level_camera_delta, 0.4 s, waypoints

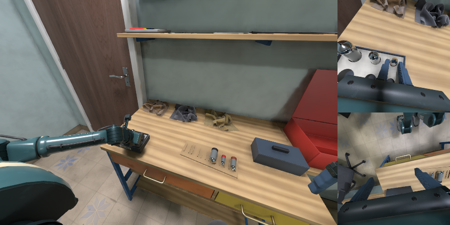R 411 313 115, 0 100 0, -94 0 34, 110. L -159 483 471, 24 70 67, 94 0 -34, 24. Base. Head 20 34. Camera 1311, 0 57 83, 100 0 0

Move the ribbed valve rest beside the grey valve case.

R500500500 L496477485500500499500 B500500500
